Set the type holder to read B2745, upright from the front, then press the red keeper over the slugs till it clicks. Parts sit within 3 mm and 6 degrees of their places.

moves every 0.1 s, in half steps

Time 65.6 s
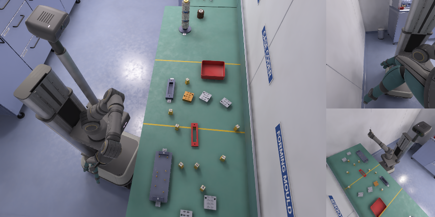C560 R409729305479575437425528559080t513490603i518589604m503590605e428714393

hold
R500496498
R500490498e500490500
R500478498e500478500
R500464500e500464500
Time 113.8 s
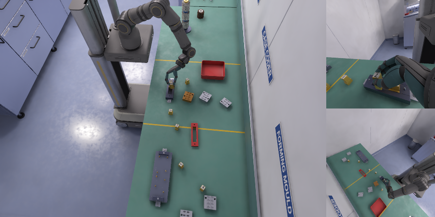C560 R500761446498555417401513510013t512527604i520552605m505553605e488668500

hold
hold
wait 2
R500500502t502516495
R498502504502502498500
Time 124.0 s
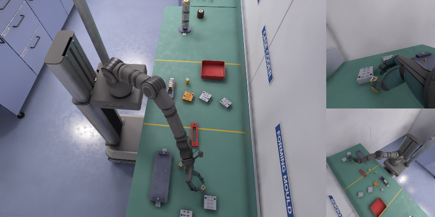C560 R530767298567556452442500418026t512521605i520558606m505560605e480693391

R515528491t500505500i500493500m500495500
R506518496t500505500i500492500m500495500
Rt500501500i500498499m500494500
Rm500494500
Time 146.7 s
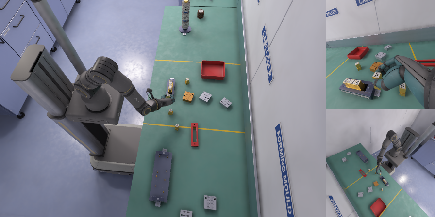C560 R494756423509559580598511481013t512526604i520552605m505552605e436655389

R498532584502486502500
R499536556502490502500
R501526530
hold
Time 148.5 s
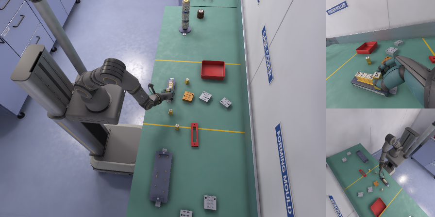C560 R494762434503558581599512488013t512526604i520552605m505552605e442660390

R508506506502500498500
R510508508504500498500
R510506508
R510506508504500500500
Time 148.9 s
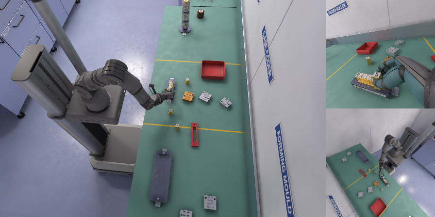C560 R495763436503557582599512488013t512526604i520552605m505552605e444661390

R508508508504500500500
R510508506
R510510502
R510510500
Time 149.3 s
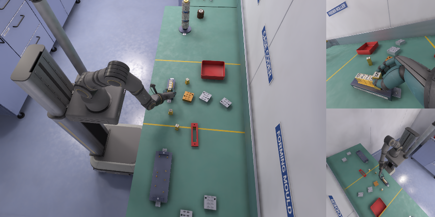C560 R496764437503556583599512488013t512526604i520552605m505552605e446663390

R510512498
R510512498
R506512500498500496500
R500512502496500490500
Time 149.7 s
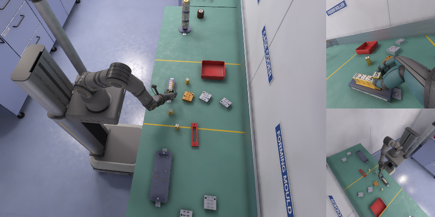C560 R498766437503555583599512489013t512526604i520552605m505552605e447665390

R496512502493500486500
R494512502493500484500
R494514502493500484500
R494512502495500486500
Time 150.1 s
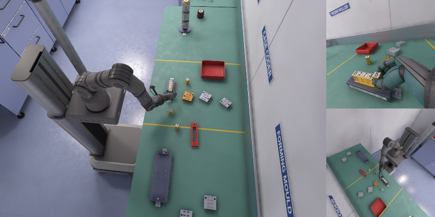C560 R497768437508558581599503488013t513526604i520552605m505551605e449667390

R498512502
hold
hold
R500502500
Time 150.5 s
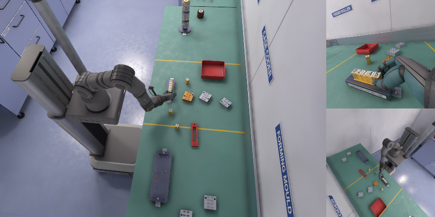C560 R497770437510559580599499488013t513526604i520552605m505551605e450669390

hold
hold
Rt500512496m500495498
Rt500506498i500497499m500498499
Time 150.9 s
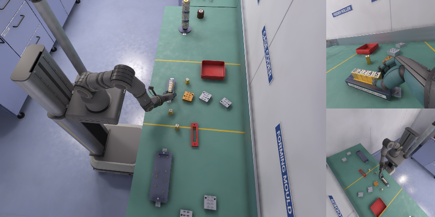C560 R497770437510559580599499488013t513526604i520552605m505551605e450669390

Rt500499500i500501500m500501500
hold
Rt500499500i500502500m500502500
Rt500498500i500503500m500502500
Rt500496500i500504500m500504500
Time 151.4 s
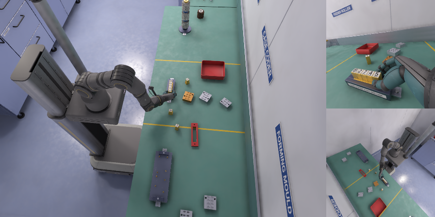C560 R497770438510559580599499488018t513523604i520554605m505554605e450669390

hold
Rt500498500i500503500m500504500
hold
hold
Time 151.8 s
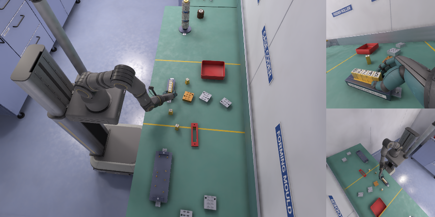C560 R497770438510559580599499488025t513520604i520558605m505558605e450669390

R500484500t500494500i500507500m500507500
R500464498t500488500i500512500m500512500
R509450480494500502500t500487500i500513500m500513500
R522448451482498503500
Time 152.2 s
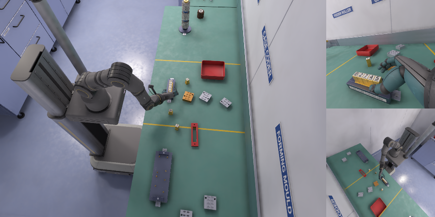C560 R497765437510560580599499488049t513509604i520570605m505571605e448666391

R538458418470498505500t500495500
R551470390460496504500
R558484375452496504500
R562492367448496506500
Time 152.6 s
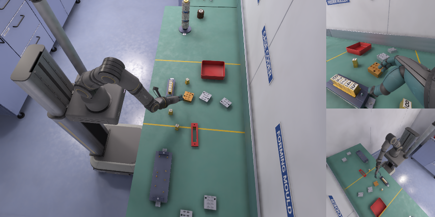C560 R503762423507573568600499490054t512506604i520573605m505573605e441658391

R564496365448496506500
R564498365448496506500e502500502
R566498365448496504500
R566500367446498503500
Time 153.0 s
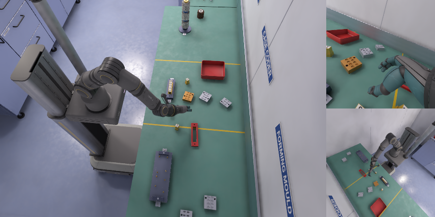C560 R514762399503590543600500493054t512506604i520573605m505573605e441658390

R566500367446498503500
R566502369446498503500
R562502377450498504500
R557504391454498502500
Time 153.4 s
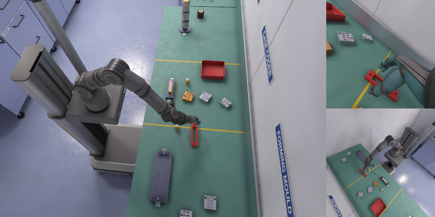C560 R524763379500599517600501495054t513506604i520573605m505573605e445662392

R546506412462500502500
R537508432472500501500
R524508455482500501500
hold
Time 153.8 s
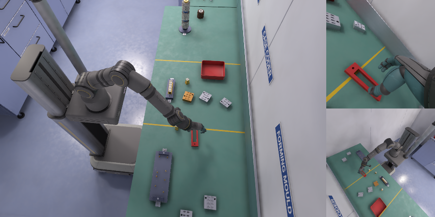C560 R529764368500600503600501495054t513506604i520573605m505573605e450667394

hold
hold
hold
R498526506498500500500
R495550512t500504500i500496500m500497500
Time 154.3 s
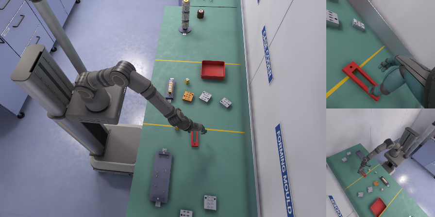C560 R530764367500600501600500495054t513506604i520573605m505573605e450668394

R495566514498500498500t500506500i500494500m500495500
R498564508t500506500m500495500
R498552504t500505500i500495500m500495500
R498540502t500504500i500495500m500495500
